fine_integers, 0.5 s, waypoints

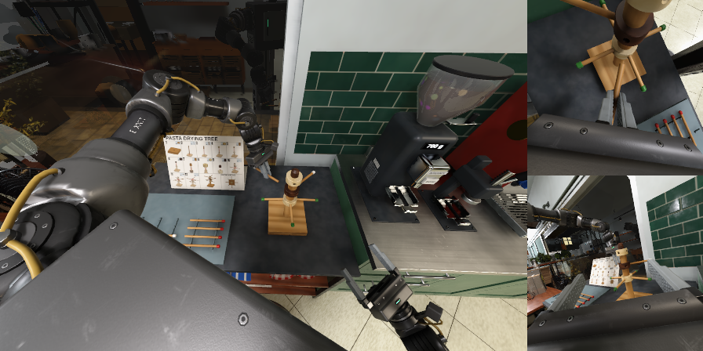R 373 -130 1092, 48 84 24, 87 -50 0, 110. L 577 263 1039, -8 -42 -91, -98 19 0, 9. Base. Camera 120 36 1610, 58 31 -75, 47 -88 0
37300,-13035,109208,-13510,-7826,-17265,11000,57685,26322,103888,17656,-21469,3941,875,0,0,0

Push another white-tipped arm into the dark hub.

37259,-12993,109225,-13511,-7835,-17263,11000,58457,23520,104473,16187,-22469,3584,0,-5,29,0
